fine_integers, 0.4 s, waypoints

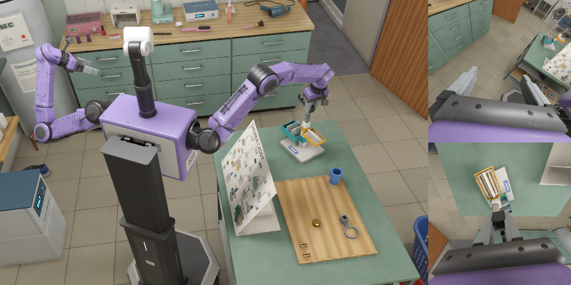R 519 -547 291, 13 12 -98, -67 75 0, 25. L 316 452 419, 61 -50 -62, -57 -82 10, 94. Base. Camera -881 -658 1419, 65 28 -70, 36 -93 -3
51925,-54740,29123,-10601,27824,966,2507,31579,45187,41902,24522,-7005,11417,9400,0,0,0

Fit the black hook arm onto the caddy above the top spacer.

53751,-52531,29069,-13165,26752,1142,0,31580,45216,41885,24518,-7001,11416,9400,9,0,2
